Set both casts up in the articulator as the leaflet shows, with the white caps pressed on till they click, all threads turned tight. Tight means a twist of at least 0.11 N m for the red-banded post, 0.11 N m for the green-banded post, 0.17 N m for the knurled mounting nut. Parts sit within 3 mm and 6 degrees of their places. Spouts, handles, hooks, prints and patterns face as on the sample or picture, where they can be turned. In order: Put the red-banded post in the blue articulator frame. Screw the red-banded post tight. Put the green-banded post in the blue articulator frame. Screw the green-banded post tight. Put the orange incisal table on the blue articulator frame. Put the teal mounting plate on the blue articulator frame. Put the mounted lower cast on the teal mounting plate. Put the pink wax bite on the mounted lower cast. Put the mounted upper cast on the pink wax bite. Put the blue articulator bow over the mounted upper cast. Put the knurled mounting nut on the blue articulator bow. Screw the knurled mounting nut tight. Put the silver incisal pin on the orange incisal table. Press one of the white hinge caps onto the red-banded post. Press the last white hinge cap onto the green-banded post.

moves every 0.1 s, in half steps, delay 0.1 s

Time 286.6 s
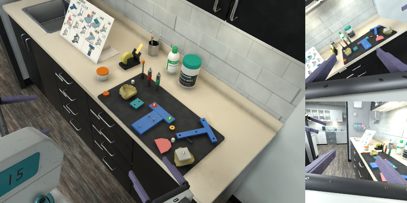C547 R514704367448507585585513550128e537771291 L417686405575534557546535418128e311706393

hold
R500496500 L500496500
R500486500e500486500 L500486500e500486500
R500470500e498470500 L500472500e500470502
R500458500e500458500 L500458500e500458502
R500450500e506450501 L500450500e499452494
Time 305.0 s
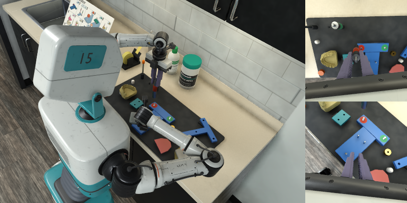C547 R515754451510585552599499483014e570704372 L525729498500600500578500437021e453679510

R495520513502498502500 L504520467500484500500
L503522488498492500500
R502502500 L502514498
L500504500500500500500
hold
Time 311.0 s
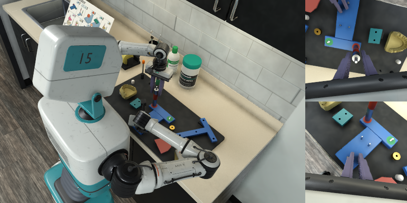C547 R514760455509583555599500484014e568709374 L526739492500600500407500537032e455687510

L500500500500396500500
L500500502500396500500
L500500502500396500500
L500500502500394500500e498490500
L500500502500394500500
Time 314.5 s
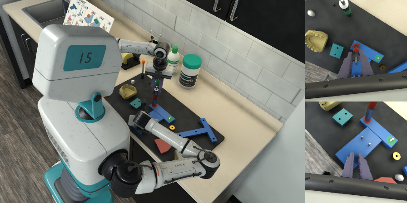C547 R514760455509583555599500484014e568709374 L526738492499600500598501481021e455683510

L500504502500612498500
L500504502500612500500
L502504502498612500500
L500504502498612500500
L500504502498612498500
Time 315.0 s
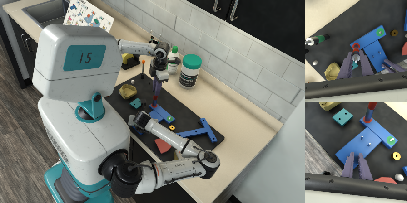C547 R514760455509583555599500484014e568709374 L526738492499600500523500403021e455684510

L500504502498610500500
L500504502498610500500
L500504502498612500500
L500504502498612500500
L500504502498612500500
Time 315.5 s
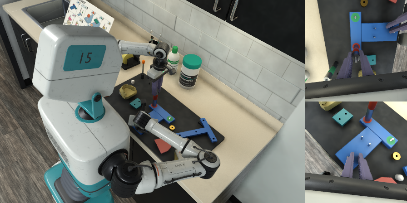C547 R514760455509583555599500484014e568709374 L526738492500600500427500431021e455686510

L500504502498612500500
L500504502498610500500e500498500
L500504502498610500500
L500504502498612502500
L500506502498612502500
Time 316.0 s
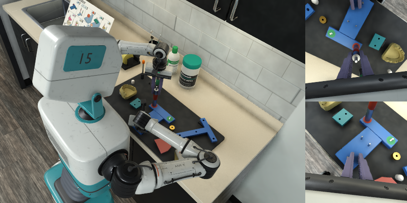C547 R514760455509583555599500484014e568709374 L526738492500600500404500528021e455686510

L500506502498612502500
L500506502498610502500
L500506502498610502500
L500506502500604502511
L500506502500566502500
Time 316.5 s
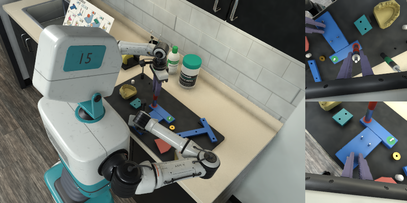C547 R514760455509583555599500484014e568709374 L526738492500600500475500597021e455687510

hold
hold
L502500500500500500500
hold
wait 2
L500502502500456500500
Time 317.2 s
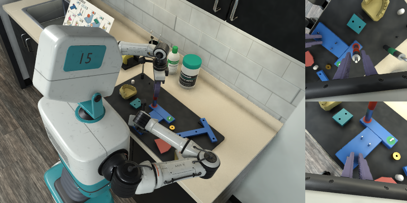C547 R514760455509583555599500484014e568709374 L526739492500600500495500600032e455687510

L500502502500412500500
L500500502500396500500
L500500502498396500500
L500502502498396500500
L502502502500396500500e498492500
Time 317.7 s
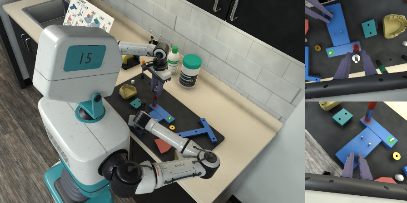C547 R514760455509583555599500484014e568709374 L526738492500600500431500572032e455687510

L502502502500396502500
L502500502500396500500
L500500502500394500500
L500500502500394500500
L500502502500396500500
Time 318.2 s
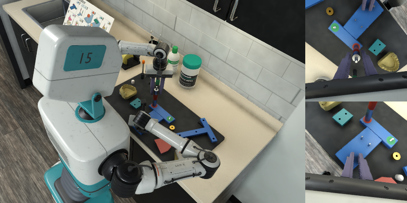C547 R514760455509583555599500484014e568709374 L526738492500600500402500483032e455686510

L502502500500396500500
L500500500500396500500
L500500502500396500500
L500502502500394500500
L502502502500394500500
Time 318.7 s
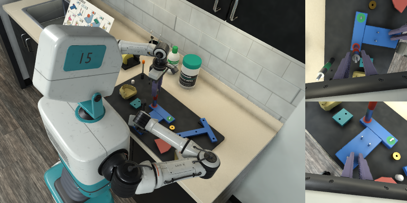C547 R514760455509583555599500484014e568709374 L526738492500600500459500409032e455685510

L502500502500396500500e496492500
L500500502500396500500
L500502502500396500500
L502502500500396500500
L502500502500394500500
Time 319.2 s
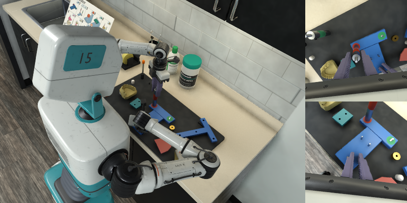C547 R514760455509583555599500484014e568709374 L526738492500600500554500416032e455684510

L500500502500394500500
L500502502500396500500
L500502502500396500500
L500502502498396502500e500488498
L500502500498396502500
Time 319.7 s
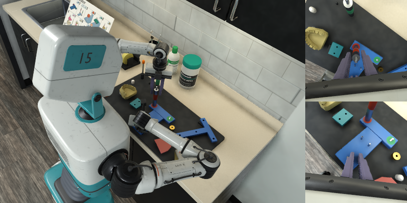C547 R514760455509583555599500484014e568709374 L526738492500600500600500498032e454683510

L502500500500396500500
L502500500500402500500
L500500502500438500500
hold
hold
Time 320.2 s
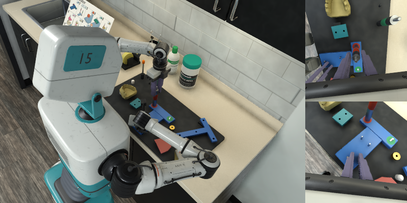C547 R514760455509583555599500484014e568709374 L526738492500600499568500574032e454681510

L500502502500500500467
hold
hold
L502502502
L500502502500508502500
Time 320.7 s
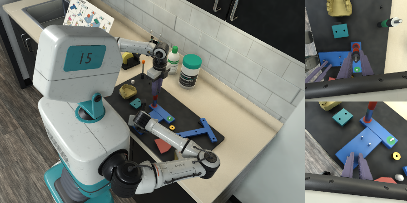C547 R514760455509583555599500484014e568709374 L526738492500600500567500575021e454681510

L500502502500546500500
L500502502500588500500
L502502502500608500500
L500502502500610500500
L500502502500610500500
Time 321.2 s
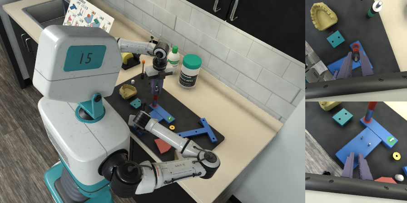C547 R514760455509583555599500484014e568709374 L526738492500600500596500529021e454682510

L500502502500612500500
L500504502500612500500
L500504502500612500500
L500504502500612500500
L500504502500612500500
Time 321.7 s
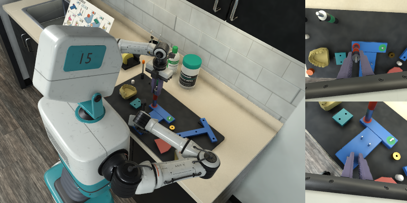C547 R514760455509583555599500484014e568709374 L526738492500600500573500432021e455684510

L502504502500612500500
L502504502500610500500
L500504502498610500500
L500504502498612500500
L500504502498612500500
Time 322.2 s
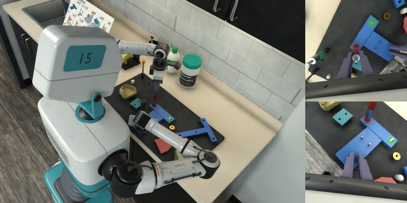C547 R514760455509583555599500484014e568709374 L526738492500600500479500402021e455685510

L500504502498612500500
L500504502498612500500
L500504502498612500500
L500504502498610500500e502500500
L500504502498610500500
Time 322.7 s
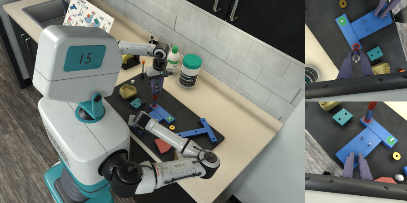C547 R514760455509583555599500484014e568709374 L526738492500600500405500470021e455686510

L500504502498612500500
L500504502498612500500
L500504502498612500500
L500504502498612500500
L500506502498610500500
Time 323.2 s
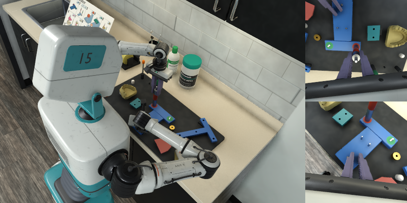C547 R514760455509583555599500484014e568709374 L526738492500600500426500567021e455687510

L500506502500602500500
L500506502500566502500
hold
hold
hold
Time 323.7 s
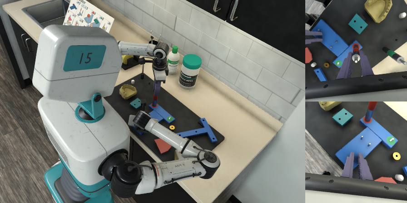C547 R514760455509583555599500484014e568709374 L526738492500600500488500599021e455688510

L500502502500500500500
hold
hold
hold
L502502502500500500511
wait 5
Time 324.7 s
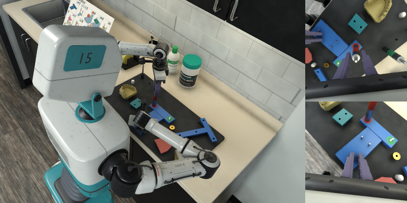C547 R514760455509583555599500484014e568709374 L526739492500600500488500599032e455688510

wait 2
L500502502498456502500
L500504500498412502500
L500504500500396500500
L500502502500396500500
L500500502500394500500
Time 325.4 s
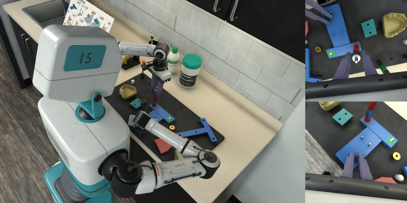C547 R514760455509583555599500484014e568709374 L526739492500600500433500574032e455688510

L500500502500394500500
L500502502500396500500
L502502502500396500500
L502500502500396500500
L502500502500396500500
